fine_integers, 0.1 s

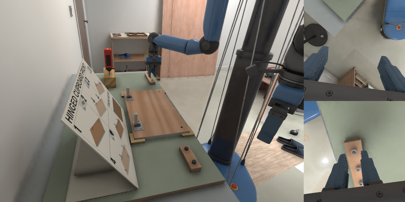R 87 -519 80, 0 0 -100, 73 -68 0, 26. L 516 113 219, 2 -4 -100, -99 16 -3, 94. Base. Camera 980 40 483, -74 -46 -49, -55 84 4
8698,-51933,7964,28785,12582,60,2638,51559,11286,21924,20262,-23930,698,9400,0,0,0

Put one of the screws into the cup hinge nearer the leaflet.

8616,-52043,7239,28770,12621,40,2138,51532,11263,21943,20264,-23933,700,9400,-5,-8,-1
